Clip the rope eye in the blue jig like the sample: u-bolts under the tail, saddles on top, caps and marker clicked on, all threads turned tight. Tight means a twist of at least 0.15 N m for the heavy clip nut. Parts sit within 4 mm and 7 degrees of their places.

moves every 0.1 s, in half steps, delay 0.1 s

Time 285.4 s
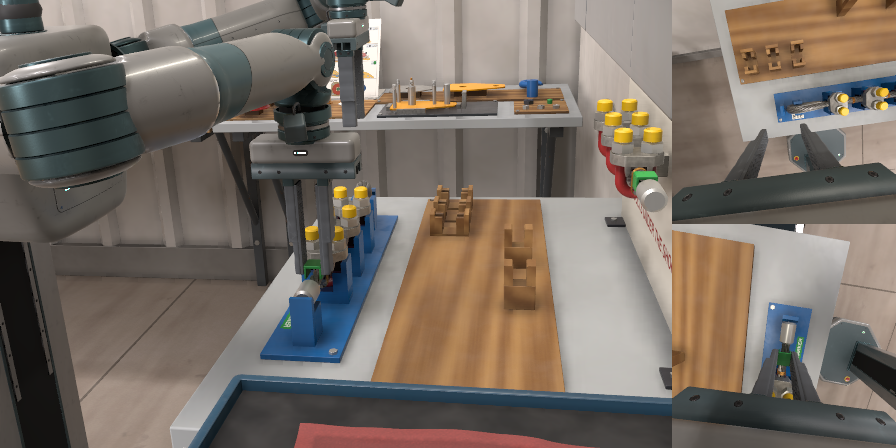C519 R488596478500600500402500520022e444529406 L504568579500600500479500402060e488522660

R498516499
hold
hold
hold
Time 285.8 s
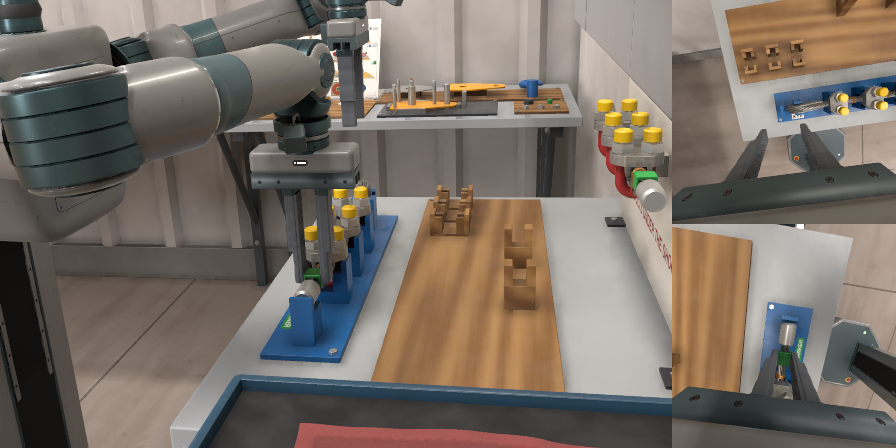C519 R488598478500600500402500520022e444530406 L504568580500600500479500402060e488522660

R498514499
R498520499
R498522499
hold
hold
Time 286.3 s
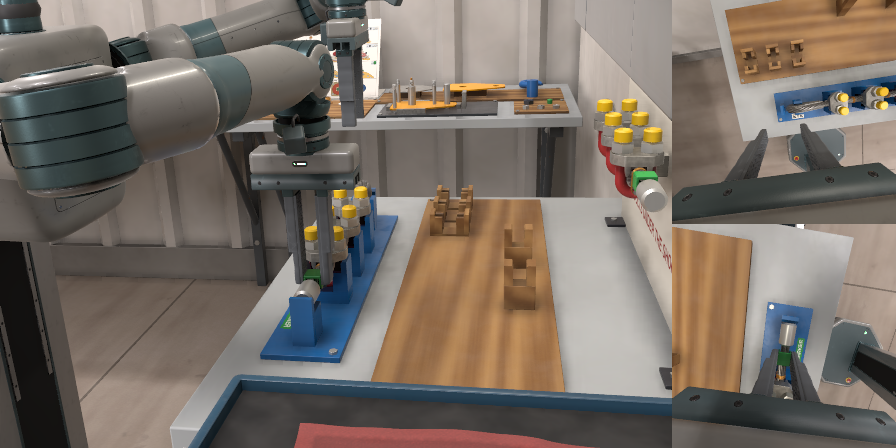C519 R488598478500600500402500520022e444530406 L504567580500600500479500402060e488522660

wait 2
R498508499
R498498499e500494500
R498494499e502490504
hold
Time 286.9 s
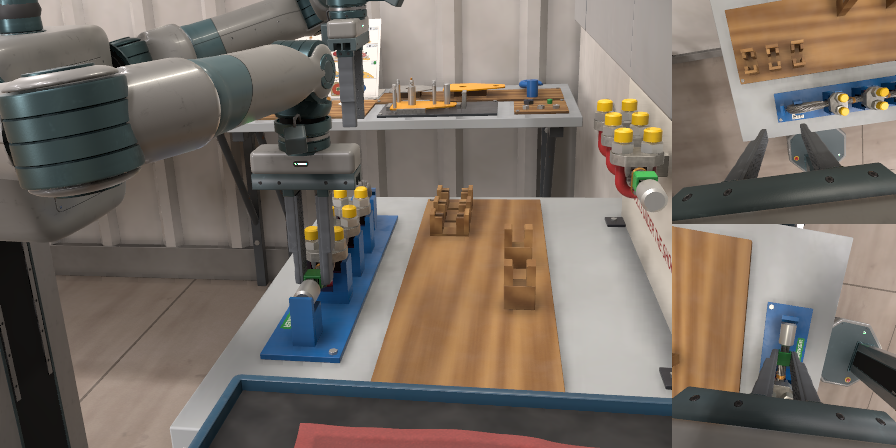C519 R488598478499600500402499520022e444529406 L505568579500600500479500402060e488522660

hold
hold
hold
hold
R498496499500500500512
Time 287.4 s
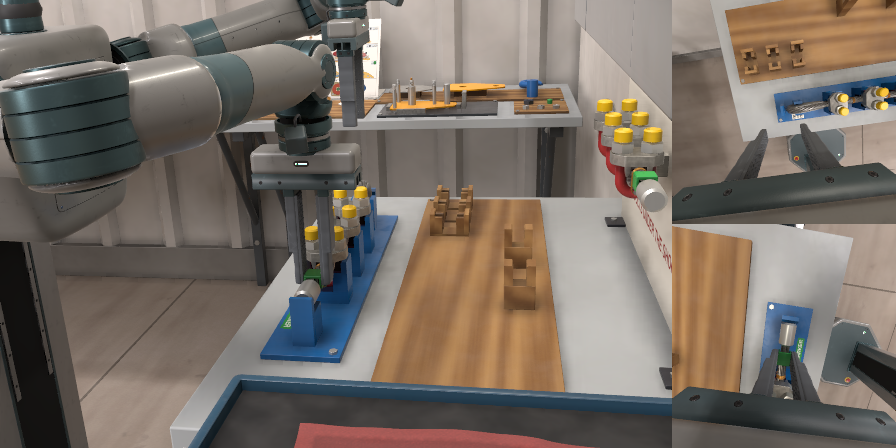C519 R488598478500600500402500520022e444529406 L504568579500600500479500402060e488522660

hold
hold
R497498500
R497486500
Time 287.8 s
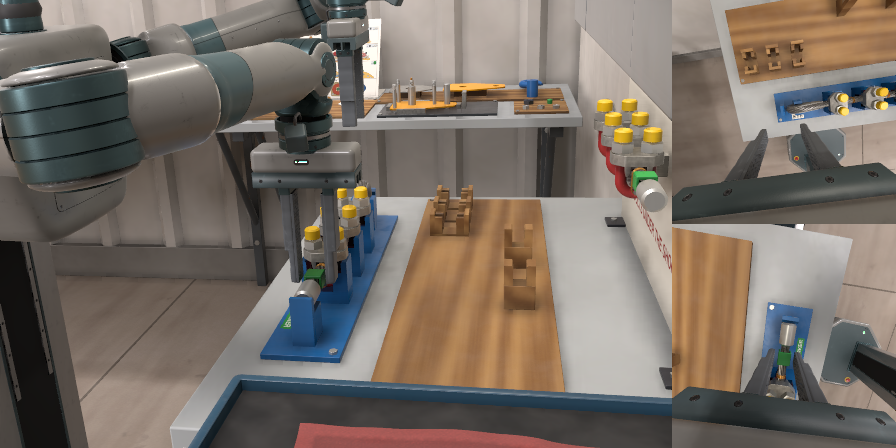C519 R488598478500600500402500520034e444529406 L504568579500600500479500402060e488522660

R497470500
R497446497
R496428489500500500517
R493406468
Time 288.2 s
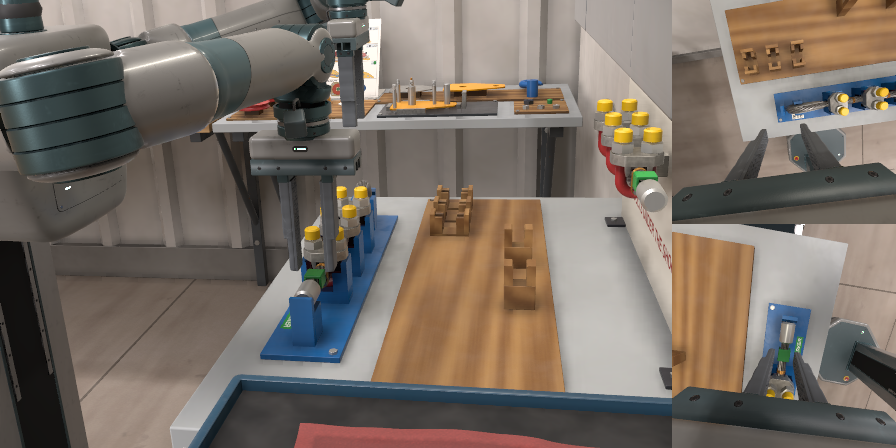C519 R488590478500600500402500520051e443525406 L504568579500600500479500402060e488522660

R487394446500500500509
R483398429
R482412424e444462464
R483434435
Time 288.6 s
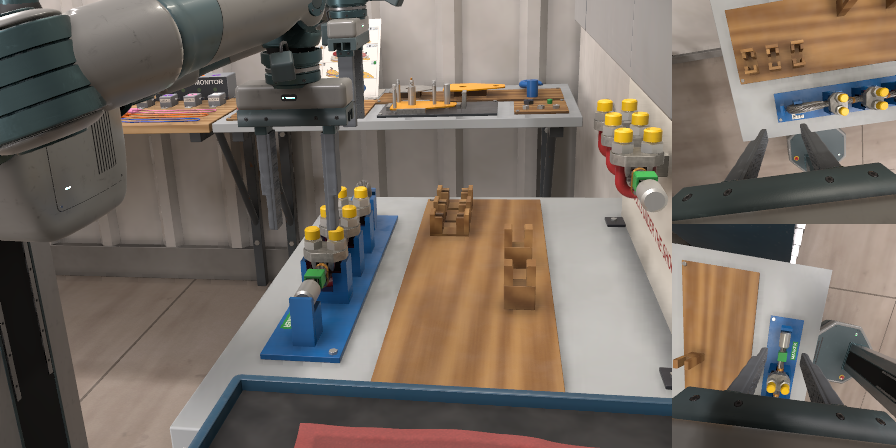C519 R486573467500600500402500520060e434518401 L504567579500600500479500402060e488522660

R488452451
R492472472
hold
hold
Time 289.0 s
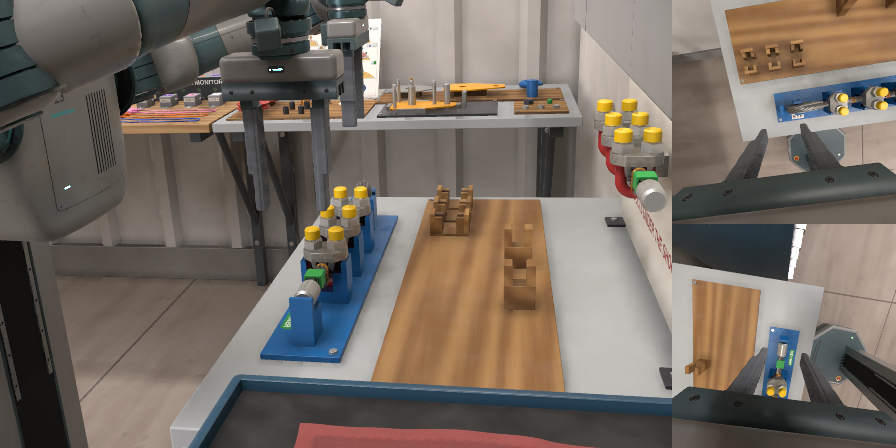C519 R484567461500600500402500520060e430515398 L504568579500600500479500402060e488522660

hold
hold
hold
hold
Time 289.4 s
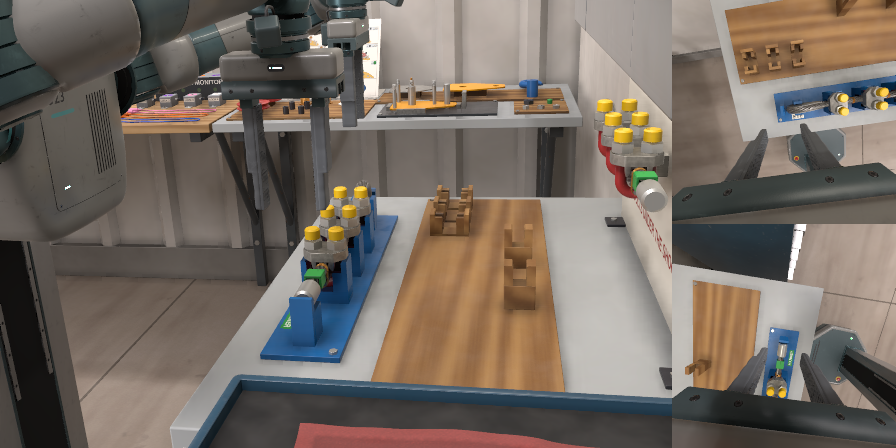C519 R484567461499600500402499520060e430515398 L504568579500600500479500402060e488522660

hold
hold
hold
hold
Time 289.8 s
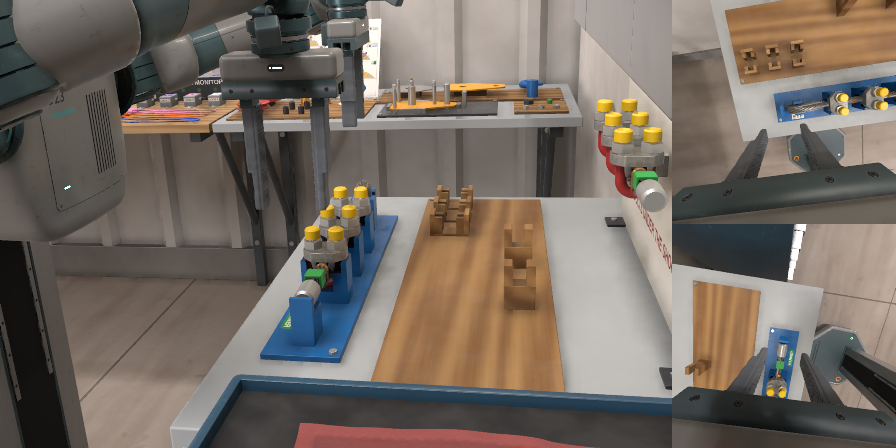C519 R484567461499600500402500520060e430515398 L504568579500600500479500402060e488522660

done
